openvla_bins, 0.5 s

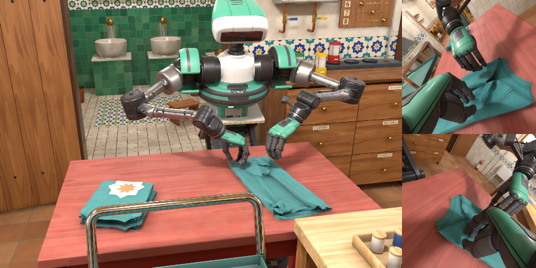R 124 95 1422, 11 92 39, 95 -21 22, 8, tips 14 35 124, 21 58 125, 4 58 125, -13 58 122, -27 61 110. L 263 70 1400, -5 94 33, 89 -11 45, 8, tips 15 -36 124, 22 -58 125, 4 -59 125, -12 -59 122, -28 -61 110. Base. Camera 644, -1 -93 -36

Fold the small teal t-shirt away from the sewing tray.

130 138 127 128 128 128 22 128 128 128 128 128 128 128 128 128 128 128 128 128 128 128 126 139 161 125 151 142 24 128 129 128 127 128 128 128 128 128 128 128 128 128 128 128 128 128 128
